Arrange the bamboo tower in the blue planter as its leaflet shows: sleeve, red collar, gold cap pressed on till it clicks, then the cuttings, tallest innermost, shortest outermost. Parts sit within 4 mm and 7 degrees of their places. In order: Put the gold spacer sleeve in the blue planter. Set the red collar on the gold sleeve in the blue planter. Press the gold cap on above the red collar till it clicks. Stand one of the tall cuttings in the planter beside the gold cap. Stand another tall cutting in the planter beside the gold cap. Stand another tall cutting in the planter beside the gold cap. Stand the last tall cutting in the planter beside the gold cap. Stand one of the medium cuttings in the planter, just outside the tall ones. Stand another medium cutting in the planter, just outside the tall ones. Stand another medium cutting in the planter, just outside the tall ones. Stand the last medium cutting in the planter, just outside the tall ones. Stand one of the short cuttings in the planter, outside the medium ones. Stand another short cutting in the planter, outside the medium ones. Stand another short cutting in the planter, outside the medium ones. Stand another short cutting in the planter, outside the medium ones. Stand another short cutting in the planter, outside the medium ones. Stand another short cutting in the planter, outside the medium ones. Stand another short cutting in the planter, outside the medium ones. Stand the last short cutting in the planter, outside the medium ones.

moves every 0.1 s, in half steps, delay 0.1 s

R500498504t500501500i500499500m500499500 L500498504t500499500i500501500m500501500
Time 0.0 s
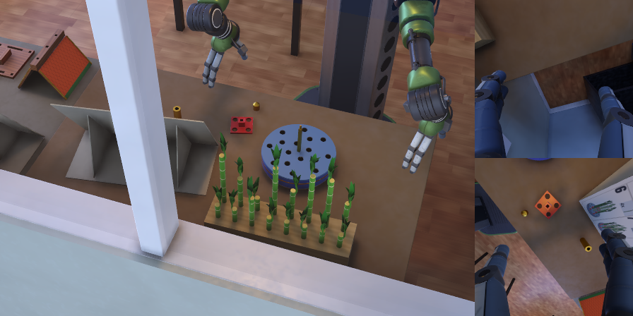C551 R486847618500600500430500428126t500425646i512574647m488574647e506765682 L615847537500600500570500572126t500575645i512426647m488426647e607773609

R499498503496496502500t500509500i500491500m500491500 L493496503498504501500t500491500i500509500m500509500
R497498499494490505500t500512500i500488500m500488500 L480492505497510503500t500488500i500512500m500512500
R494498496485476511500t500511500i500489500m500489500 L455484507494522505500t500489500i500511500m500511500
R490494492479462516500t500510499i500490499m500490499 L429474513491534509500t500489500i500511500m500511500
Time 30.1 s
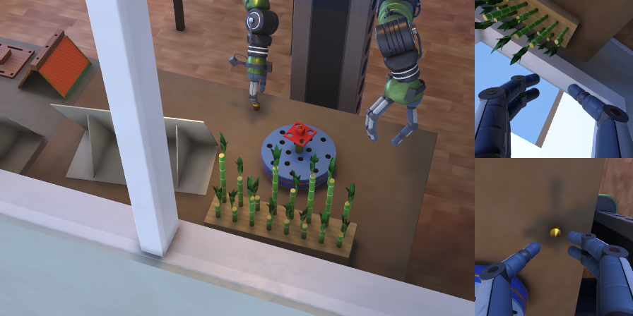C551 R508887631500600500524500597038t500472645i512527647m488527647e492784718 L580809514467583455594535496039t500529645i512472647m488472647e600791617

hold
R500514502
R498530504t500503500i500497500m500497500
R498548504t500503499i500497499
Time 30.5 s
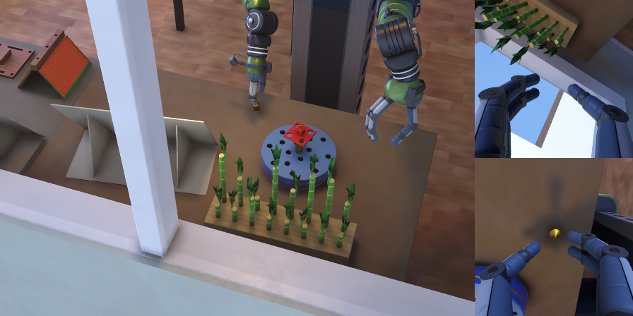C551 R508888632500600500524500597038t500472645i512527647m488527647e492784718 L580809514467583455594535496039t500529645i512472647m488472647e600791617

R498554504t500503500i500497500m500497500
R500550502m500499500
R500540502t500503500i500497500m500498500
R500526502t500504500i500495500m500495500
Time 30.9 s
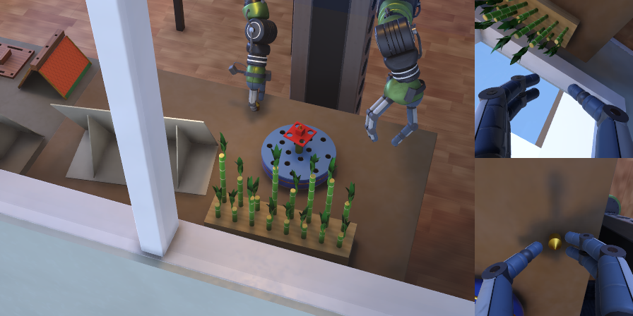C551 R508897632500600500524500597032t500475645i512524647m488524646e493786714 L580809514467583455594535496039t500529645i512472647m488472647e600791617

R500516502t500504500
Rt500502500i500498500m500499500
Rt500504499i500497499m500497499
Rt500501500i500499500m500499500
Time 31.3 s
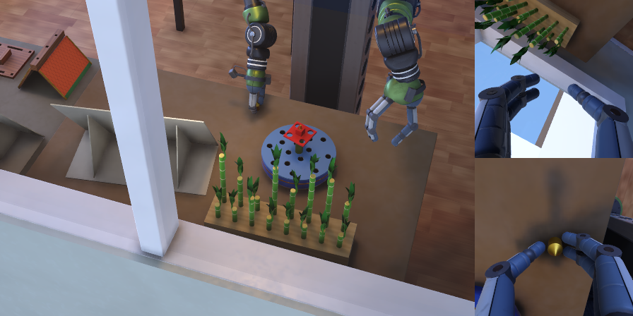C551 R508900632500600500524500597022t500480645i512519646m488520646e494787712 L580809514467583455594535496039t500529645i512472647m488472647e600791617

Rt500503499i500497499m500497499
Rt500503501i500496501m500496501
hold
Rt500503501i500496501m500496501
Rt500505500i500495500m500495500
Rt500501500i500494500m500499500
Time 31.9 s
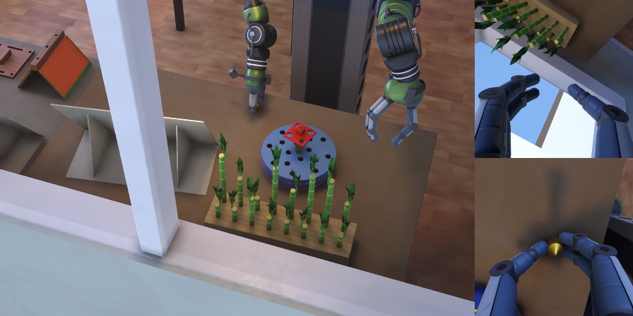C551 R508900632500600500524500597016t500483646i512515647m488516647e494787711 L580809514467583455594535496039t500529645i512472647m488472647e600791617

Ri500494499m500499499
Rt500504498i500497498m500496498
Rt500506498m500495499
Ri500500499m500496499
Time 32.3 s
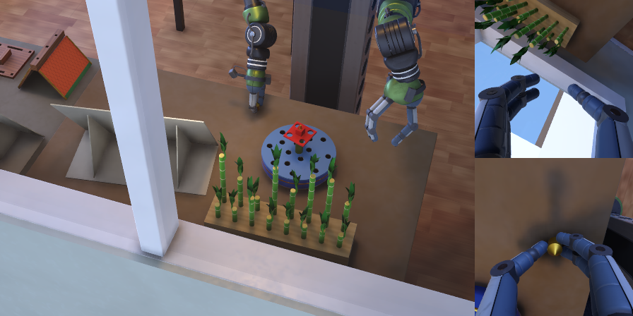C551 R508899632500600500524500597013t500483646i512512647m488515647e494787712 L580809514467583455594535496039t500529645i512472647m488472647e600791617

hold
Rt500504499i500498500
hold
hold
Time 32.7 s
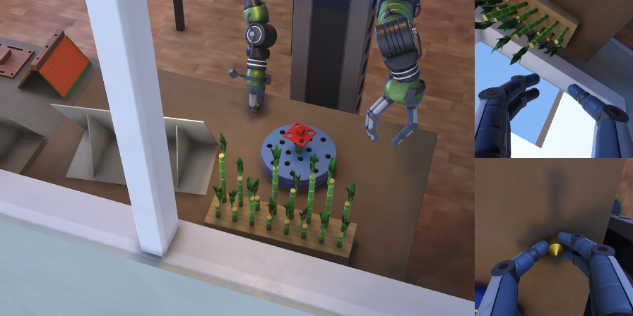C551 R508900632500600500524500597013t500485645i512513647m488515647e494787711 L580809514467583455594535496039t500529645i512472647m488472647e600791617

R500492500
R502482498
R505462490500502500500
R512444477500504500500
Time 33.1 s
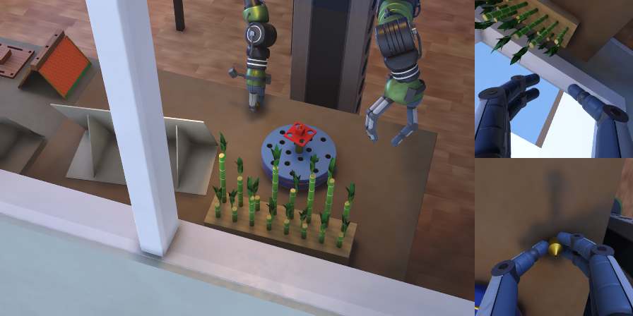C551 R508898632500600500524500597013t500485646i512513647m488515647e494787712 L580809514467583455594535496039t500529645i512472647m488472647e600791617

R523432452498506498500i500497499
R533432427498508498500
R543438405498510498500m500495498
R546444396500512498500
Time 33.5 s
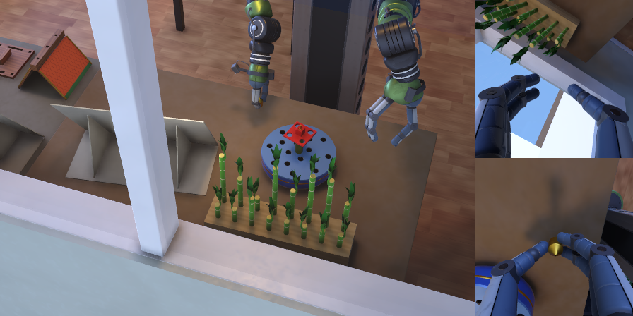C551 R511888625501600499528500596013t500485646i512513647m488515647e493787712 L580809514467583454594535496039t500529645i512472647m488472647e600791617

R548444394500512498500
R549438398500512498500t500505498
R547430404498510498500
R545422410498508500500
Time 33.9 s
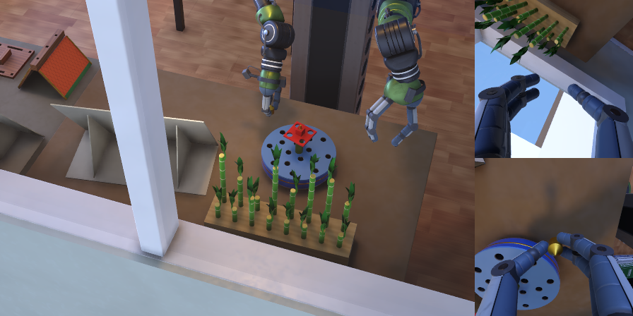C551 R519879606502600499534500594012t500484646i512513647m488515647e496791699 L580809514467583455594535496039t500529645i512472647m488472647e600791617

R544420413498508500500
R543420411500508500500
R544424413500508500500
R544428416500508500500
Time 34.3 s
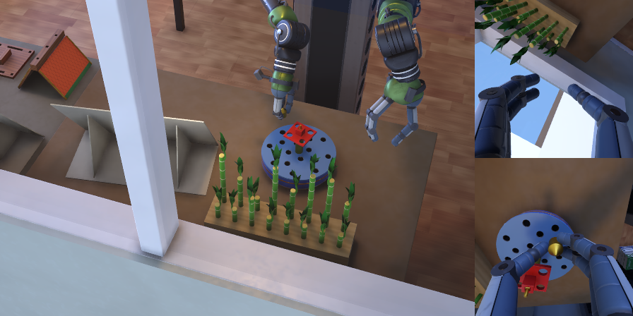C551 R526865591502600498539501592012t500485645i512513647m488515647e500793687 L580809514467583454594535496039t500529645i512472647m488472647e600791617

R543442429
R540458441500502500500
R531478460
R520490474500498500500
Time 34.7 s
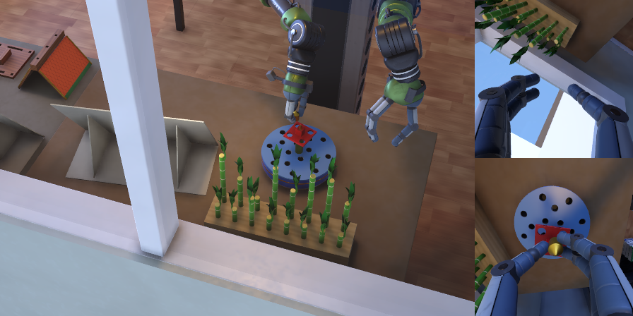C551 R534855577502600498542501591012t500485645i512513647m488515647e506793674 L580809514467583455594535496039t500529645i512472647m488472647e600791617

R509496489
R504498498
hold
hold
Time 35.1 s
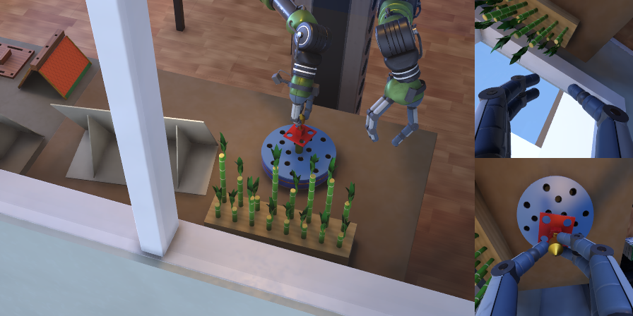C551 R536854574502600498541501591012t500485645i512513647m488515647e508792669 L580809514467583455594535496039t500529645i512472647m488472647e600791618

hold
R500508502
R500516502502500502500
R500522502
R500520502
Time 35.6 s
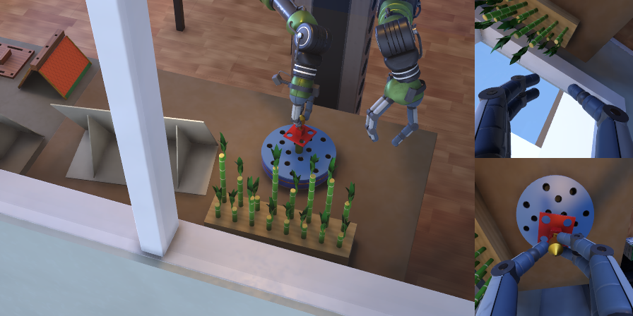C551 R537855574501600499541501591012t500485645i512513647m488515647e508792669 L580809514467583455594535496039t500529645i512472647m488472647e600791618

R498520502500498502500
R498520502
hold
Ri500496499
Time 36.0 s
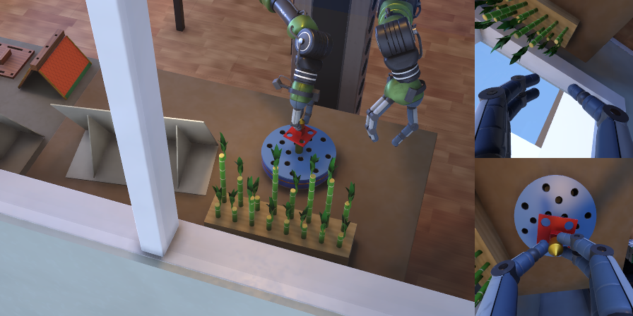C551 R537859573500600500541500591012t500485645i512513647m488515647e508792668 L580809514467583455594535496039t500529645i512472647m488472647e600791618

R500500502
hold
hold
R500502502t500508497i500494497m500492498
R500506502t500513494i500490495m500488496
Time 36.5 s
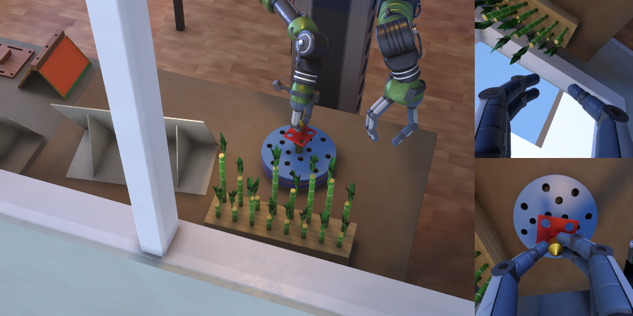C551 R537860573500600499541500591012t500485645i512512647m488515647e509792668 L580809514467583455594535496039t500529645i512472647m488472647e600791618

R500510502t500516493i500488494m500486495
R500512502i500489495
R500514502
R500516502t500514494
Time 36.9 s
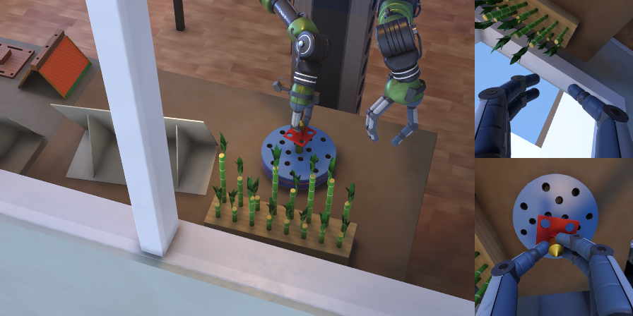C551 R537861573500600499540501591009t500486644i512511646m488514647e509792668 L580809514467583455594535496039t500529645i512472647m488472647e600791618

hold
R500512502
R500504502
R500498502
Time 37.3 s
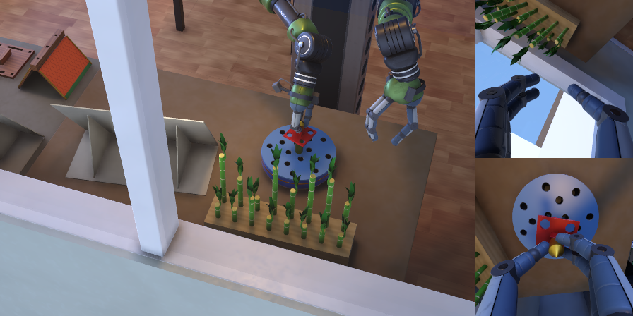C551 R537861573500600499540501591009t500487644i512511645m488514646e509792668 L580809515467583454594535496039t500529645i512472647m488472647e600791617

R500492502
R500490502
hold
hold
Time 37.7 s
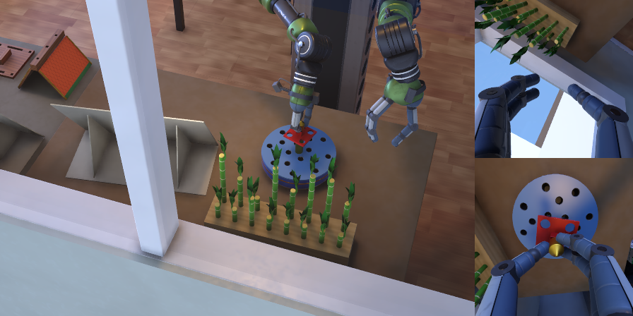C551 R537861573500600500540500591010t500487644i512512646m488514647e509792668 L580809514467583455594535496039t500529645i512472647m488472647e600791617

hold
R500496502
R500498502t500510496i500491497m500489496
Rt500504499i500497499m500496499
R500498502t500499500i500501500m500501500
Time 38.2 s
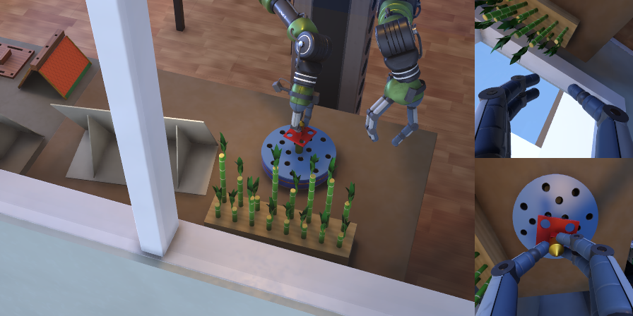C551 R537861573500600499540500591010t500487644i512512646m488514647e509792668 L580809514467583455594535496039t500529645i512472647m488472647e600791618

Rt500498500i500502500m500502500
Rt500497500i500503500m500503500
Rt500496500i500504500m500504500
Rt500492500i500509499m500508499
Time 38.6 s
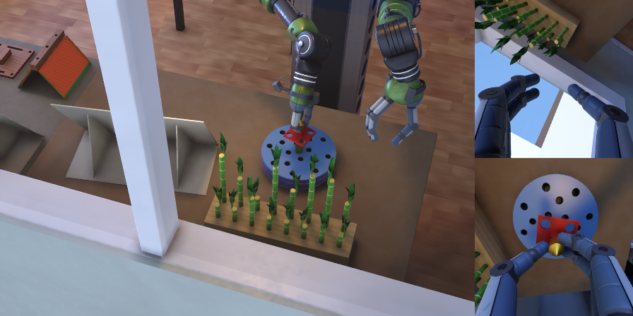C551 R536861573500600499541501591015t500484645i512514647m488517647e509792668 L580809514467583455594535496039t500529645i512472647m488472647e600791618

Rt500494500i500510499m500506499
Ri500508500
Rt500498501i500503501m500501500
Ri500500501
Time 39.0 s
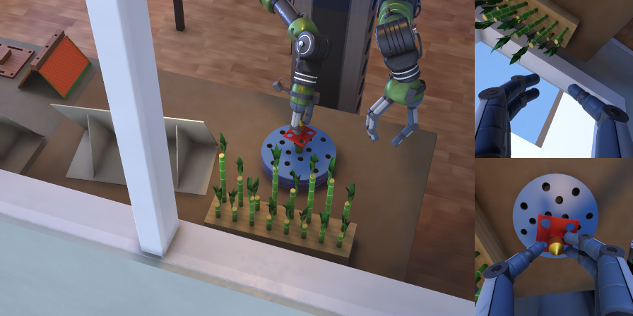C551 R537861573500600499541501591029t500477645i512523646m488523646e509792668 L580809514467583455594535496039t500529645i512472647m488472647e600791618

hold
Ri500499500
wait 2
R500484504t500496500i500503500m500504500
R498468502
R496448496500502500500i500503500
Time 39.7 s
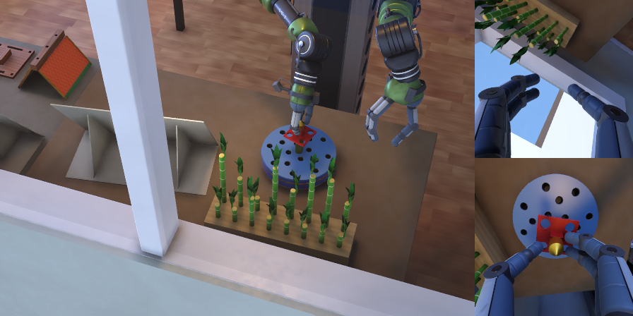C551 R537860573500600499541500591031t500476646i512524647m488524647e509792668 L580809514467583455594535496039t500529645i512472647m488472647e600791618

R491438483498506500500
R476428454498512502500
R460422423498518504500t500501500i500499500
R446416398498524504500t500505498i500496499m500497499
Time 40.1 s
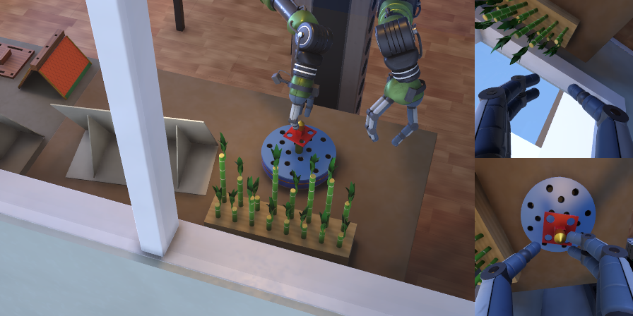C551 R535851571500600499543501590038t500472646i512527647m488527647e509792667 L580809514467583454594535496039t500529645i512472647m488472647e600791618

R438412388496526500500t500502500i500498500m500498500
R435408386496526494500
R436404390493526490500
R438402392491526489500t500499500
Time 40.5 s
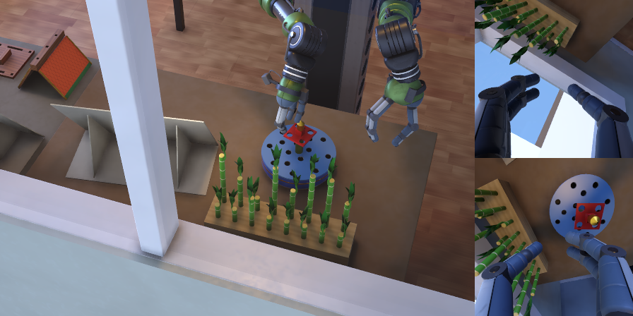C551 R525836552499600497556503583033t500475645i512525647m488525646e512788651 L580809514467583455594535496039t500529645i512472647m488472647e600791617

R438406394491524487500
R443416402491518485500
R450428416491512485500
R463446439491508489500
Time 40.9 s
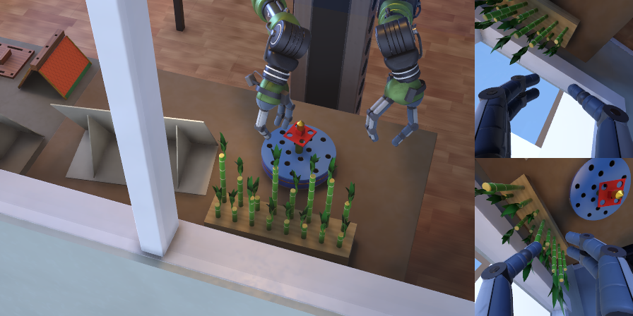C551 R515820533507599493567501574034t500474645i512525647m488525646e510781634 L580809514467583455594535496039t500529645i512472647m488472647e600791618

R477462462493504492500
R489480483496502494500
hold
hold
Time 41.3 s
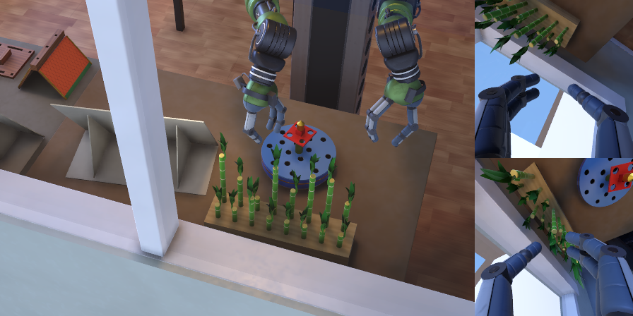C551 R510813524512599489570500572034t500474645i512525647m488525646e508777627 L580809514467583455594535496039t500529645i512472647m488472647e600791618

hold
hold
R500524502
R500550502500500502500
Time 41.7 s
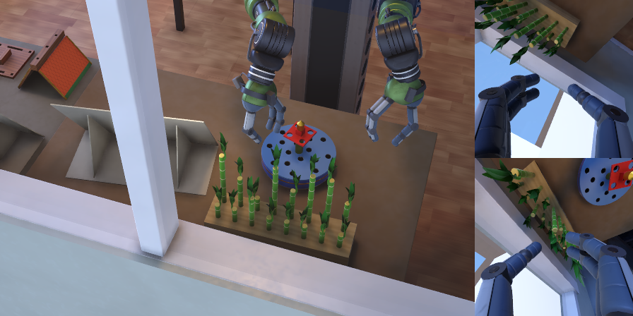C551 R510813524513598488570499572034t500474645i512525647m488525646e508777627 L580809514467583455594535496039t500529645i512472647m488472647e600791618

R504576500
R508584495t500503500i500498500m500497500
R513584489498500500500t500502500m500499500
R519578485t500503500i500497500m500497500
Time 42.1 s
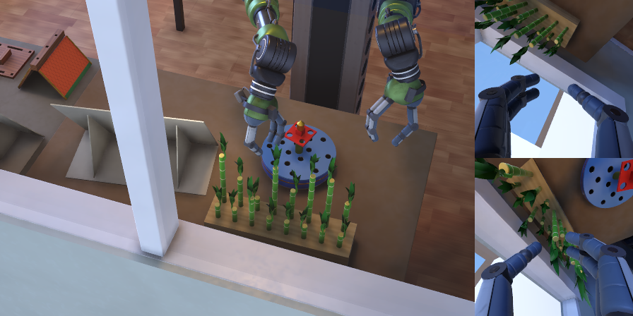C551 R511826523512599489570500572032t500475645i512524647m488524646e508777628 L580809514467583455594535496039t500529645i512472647m488472647e600791618

R521566480t500504500i500495500m500495500
R523554482t500502500i500498500m500498500
R517540487t500503500i500497500m500497500
R513526491t500505500i500496500m500495500
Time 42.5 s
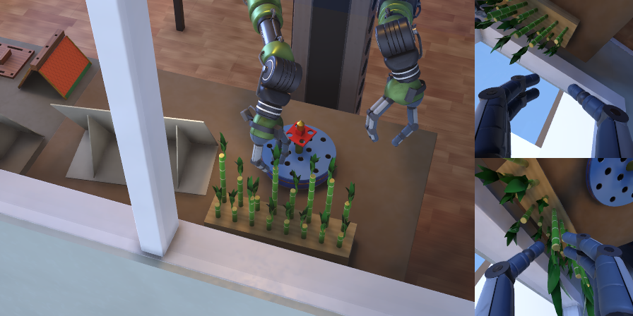C551 R515837519512599488570500572026t500478645i512520647m488521646e510775625 L580809514467583455594535496039t500529645i512472647m488472647e600791618

R506514498t500502500i500498500m500499500
R502504500t500503500i500497500m500497500
hold
hold
Rt500505500i500495500m500495500
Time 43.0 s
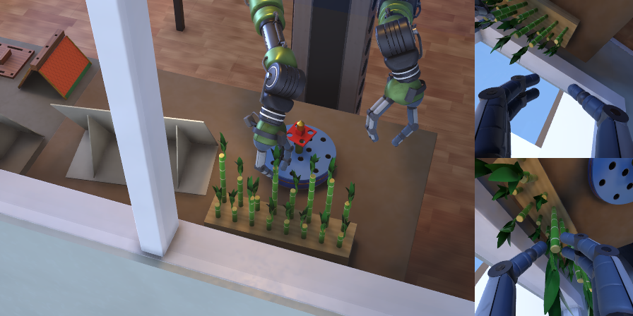C551 R516840518512598488570500572018t500482645i512517647m488517646e511774623 L580809514467583455594535496039t500529645i512472647m488472647e600791618

Ri500495500
Rt500505500i500495500m500495500
Rt500505500i500495500m500495500
Rt500505500i500495500m500495500
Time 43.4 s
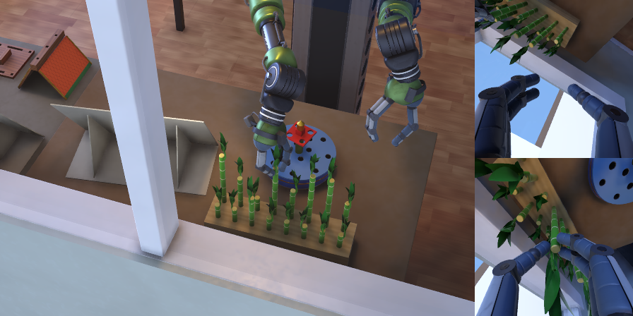C551 R516840518512598488570500572008t500487645i512512647m488513647e511774623 L580809514467583455594535496039t500529645i512472647m488472647e600791618

Rt500501500i500494500m500495500
Rt500502499i500498499m500499499
Rm500499499
hold
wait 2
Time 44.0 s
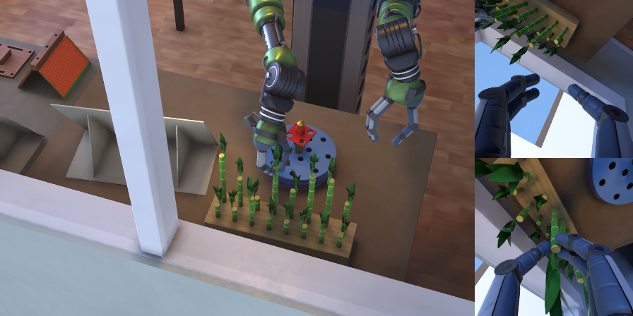C551 R516840518512598488570500572005t500488646i512510647m488511647e511774623 L580809514467583455594535496039t500529645i512472647m488472647e600791618

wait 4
R498492502
R498484502
R498468502
R498450504
